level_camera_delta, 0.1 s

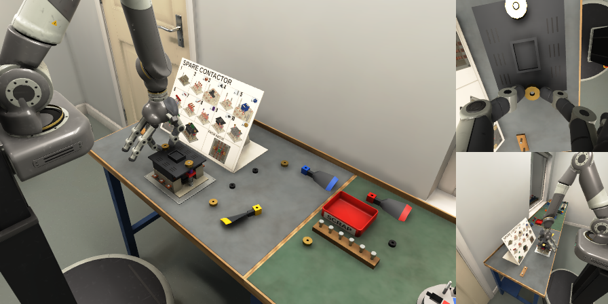R -222 711 996, 0 100 0, -84 0 -54, 23, tips 0 -24 176, 30 124 157, 0 22 179, -30 124 157. Base. Camera 831, -1 60 80, 100 1 0

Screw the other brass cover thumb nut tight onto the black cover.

R500500500500547500483t500507497i500496504m500485495r500493506
